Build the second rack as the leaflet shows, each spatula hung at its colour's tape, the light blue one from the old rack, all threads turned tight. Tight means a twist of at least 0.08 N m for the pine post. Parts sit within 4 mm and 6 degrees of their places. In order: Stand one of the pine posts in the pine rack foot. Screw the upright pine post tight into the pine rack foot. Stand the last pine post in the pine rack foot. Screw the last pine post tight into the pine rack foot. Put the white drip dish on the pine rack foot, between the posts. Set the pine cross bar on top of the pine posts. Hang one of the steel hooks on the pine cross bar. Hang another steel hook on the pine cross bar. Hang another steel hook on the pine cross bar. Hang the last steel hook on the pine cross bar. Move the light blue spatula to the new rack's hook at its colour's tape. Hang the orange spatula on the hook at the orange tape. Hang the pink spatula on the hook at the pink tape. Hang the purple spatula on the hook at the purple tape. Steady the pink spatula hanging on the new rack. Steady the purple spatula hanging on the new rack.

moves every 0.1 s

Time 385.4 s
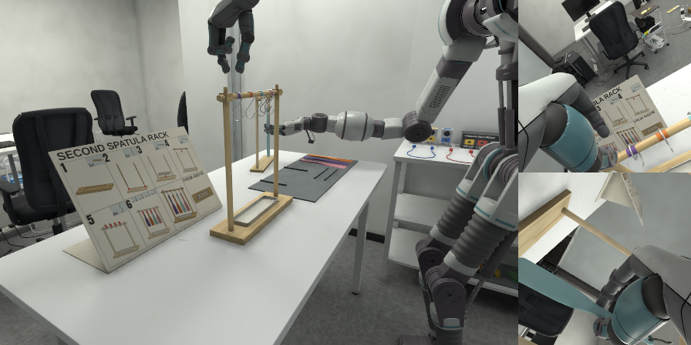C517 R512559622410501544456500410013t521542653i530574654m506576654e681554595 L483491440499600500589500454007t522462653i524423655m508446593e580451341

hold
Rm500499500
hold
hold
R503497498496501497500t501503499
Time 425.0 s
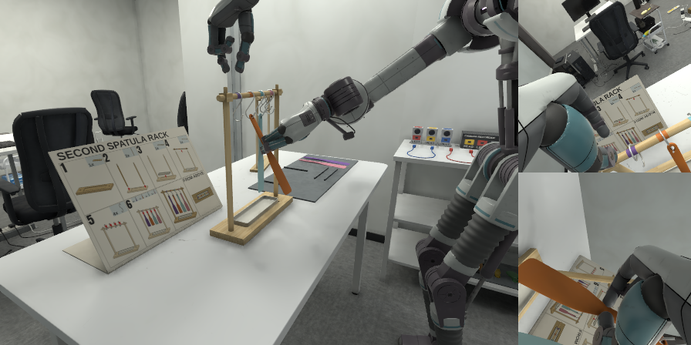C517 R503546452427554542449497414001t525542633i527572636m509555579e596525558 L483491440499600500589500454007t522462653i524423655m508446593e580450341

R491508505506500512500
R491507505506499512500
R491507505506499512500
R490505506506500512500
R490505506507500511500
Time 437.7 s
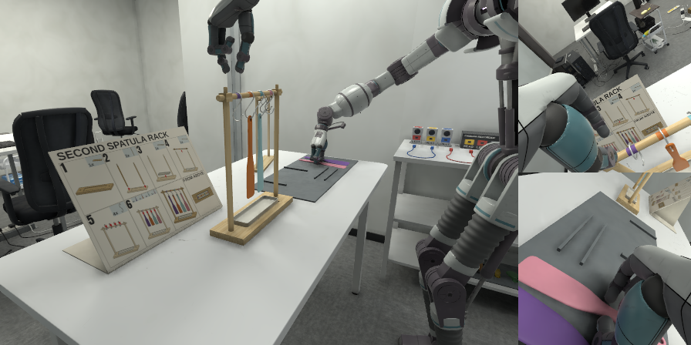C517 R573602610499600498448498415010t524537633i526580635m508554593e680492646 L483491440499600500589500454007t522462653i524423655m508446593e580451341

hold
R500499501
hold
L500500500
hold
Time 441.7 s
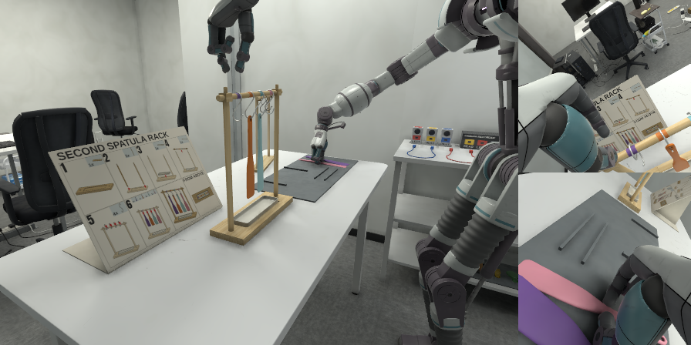C517 R574602610500600499448499415001t524542633i527572635m509555581e680492646 L483491440499600500589500454007t522462653i524423655m508446593e580451341

hold
hold
Ri500497499
hold
hold
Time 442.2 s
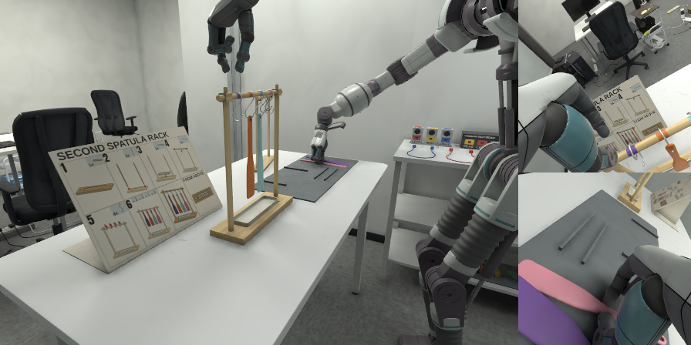C517 R574602610500600499448499415001t525542633i527571635m509555581e680492646 L483491440499600500589500454007t522462653i524423655m508446593e580451341

Rt500503499
hold
hold
hold
hold
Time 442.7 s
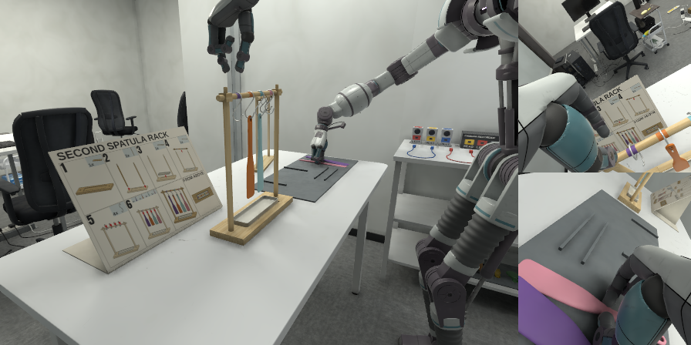C517 R574602610500600499448499415001t524542633i527571635m509555581e680492647 L483491440499600500589500454007t522462653i524423655m508446593e580451341

R500499500m500500502
R500498500m500499503
R500497500m500499503
R500496500t501504499i500497499
R500494500t501505498i500496499
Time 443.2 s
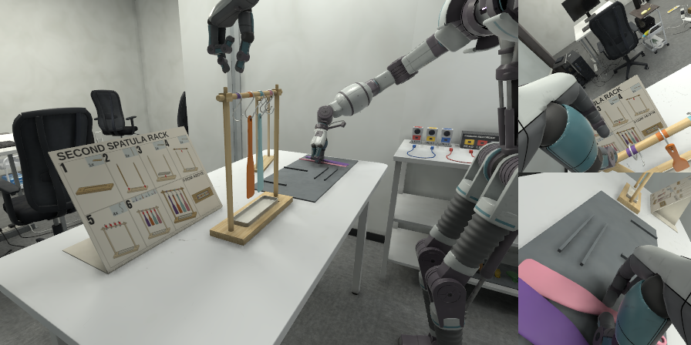C517 R574601610500600499448499415000t524542634i527572635m509554584e680491647 L483491440499600500589500454007t522462653i524423655m508446593e580451341

R499493500
R499492500t501507497i501494498m500501498
R500493500
R500495500
Rt501509496i501493497m500500498
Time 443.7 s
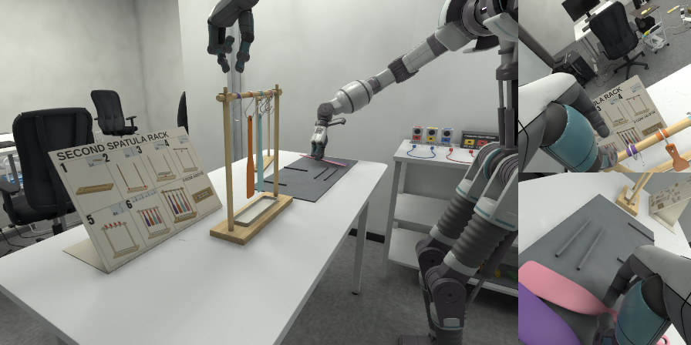C517 R573597610500600499448499415001t524542634i527571635m509555582e681489647 L483491440499600500589500454007t522462653i524423655m508446593e580451341

R500499500
Rm500501497
hold
hold
hold
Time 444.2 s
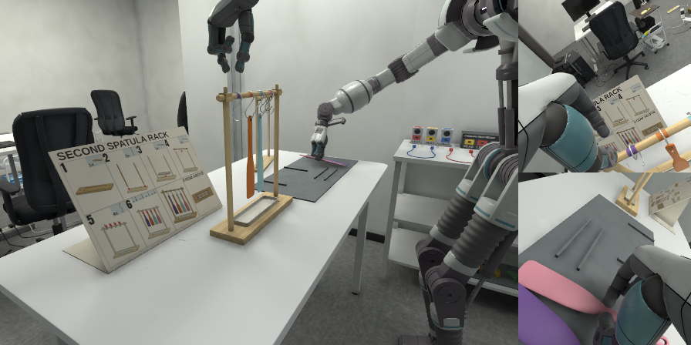C517 R573597610500600499448499415001t524542634i527571636m509556579e681489647 L483491440499600500589500454007t522462653i524423655m508446593e580451341

R500502499
R499504497
R498504496
R497502495
R496500494
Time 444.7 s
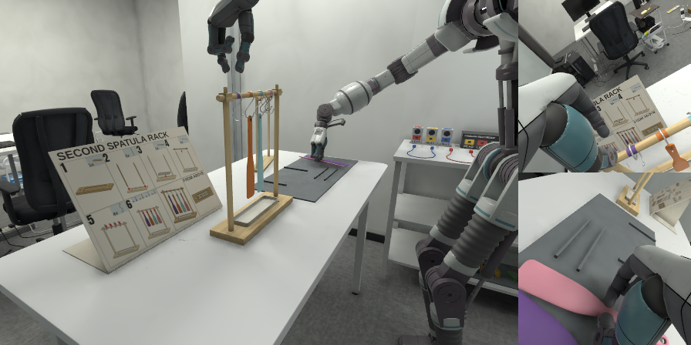C517 R573598609500600499448499414001t524542634i527571636m509556579e680490647 L483491440499600500589500454007t522462653i524423655m508446593e580451341

R496500494
R497500495
R498499496
R498499498
hold
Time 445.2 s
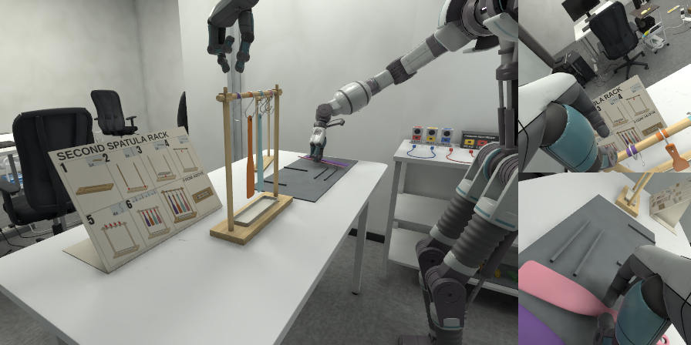C517 R571598606500600499448499414002t524542634i527571636m509556579e679491647 L483491440499600500589500454007t522462653i524423655m508446593e580451341

R500500500
hold
hold
R500503500
R500506500
R500508500
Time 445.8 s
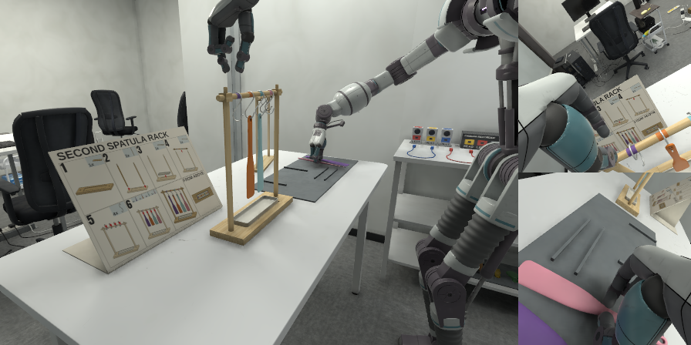C517 R571600606500600499448499415000t524543634i527571635m509556579e678492646 L483491440499600500589500454007t522462653i524423655m508446593e580451341

R500507500
R500504500
hold
hold
Rt501504498i501497498
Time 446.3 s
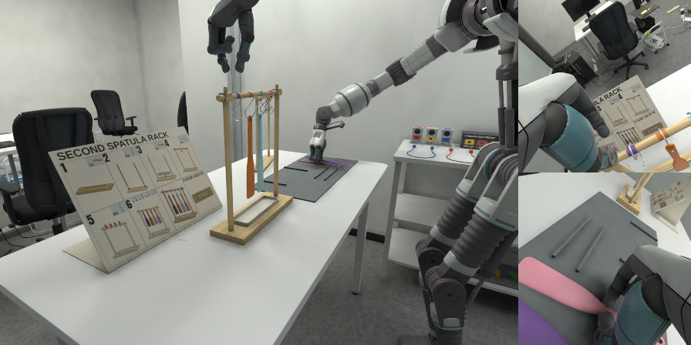C517 R571601606500600499448499415000t524543634i527570635m509556579e678493646 L483491440499600500589500454007t522462653i524423655m508446593e580451341

Rt500499500i500499500
Ri500501500
Rt500499500
Rt500499500i500502500
Rt500498500
